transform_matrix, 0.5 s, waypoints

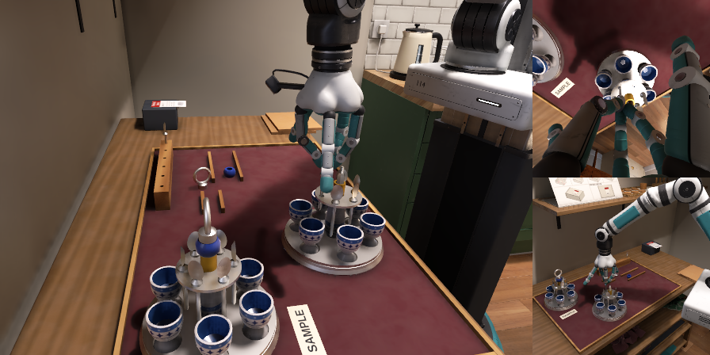R 582 144 184, -6 3 -100, -95 29 7, 4, tips 0 -9 147, 101 -33 139, 6 7 147, -7 8 148, -104 -34 137. Base. Camera 937 601 431, -42 -79 -45, -89 45 4
matrix: -0.295 -0.953 -0.062 0.582 -0.955 0.294 0.027 0.144 -0.007 0.067 -0.998 0.184; gripper: 0.004; thumb: 0.000 -0.009 0.147; index: 0.101 -0.033 0.139; middle: 0.006 0.007 0.147; ring: -0.007 0.008 0.148; little: -0.104 -0.034 0.137
base: 0.000 0.000 0.000

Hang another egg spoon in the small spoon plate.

matrix: -0.339 -0.939 -0.059 0.581 -0.941 0.338 0.030 0.145 -0.008 0.066 -0.998 0.145; gripper: 0.000; thumb: 0.000 -0.005 0.145; middle: 0.002 0.003 0.144; ring: -0.003 0.005 0.145; little: -0.106 -0.035 0.135
